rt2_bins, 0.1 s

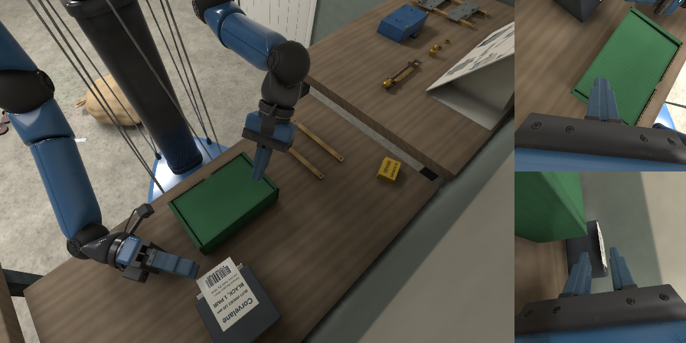R 547 -140 74, 76 65 -1, 0 1 100, 30. L 469 79 115, 29 -52 -81, -87 -49 0, 0. Base. Camera 693 -62 586, -42 26 -87, 57 82 -3

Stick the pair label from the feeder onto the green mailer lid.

0 129 129 128 129 130 128 173 128 128 128 128 128 128 255 128 128 128
